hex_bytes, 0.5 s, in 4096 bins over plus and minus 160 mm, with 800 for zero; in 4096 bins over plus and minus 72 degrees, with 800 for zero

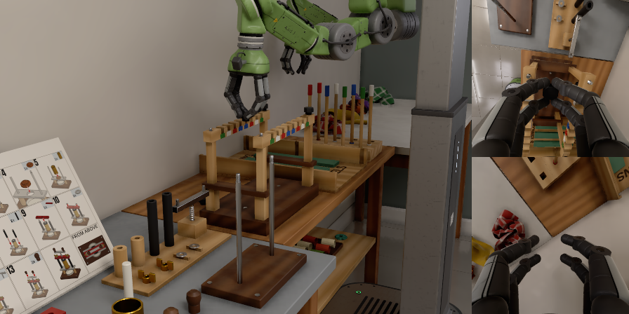R 234 263 2264, -3 100 -2, -90 -4 -44, 33, tips 18 -25 146, 18 25 147, -18 24 146, -18 -25 147. L 20 249 1317, -8 100 1, -92 -7 39, 1, tips 19 9 146, 18 -8 146, -18 -8 146, -18 9 146. Base. Camera 1301, 0 26 96, 100 2 0

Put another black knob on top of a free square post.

800800800800800800BD38008008008008008008008008008008008008B36298708587EB847FFF80080080080080080080080080080080D7F9800800800
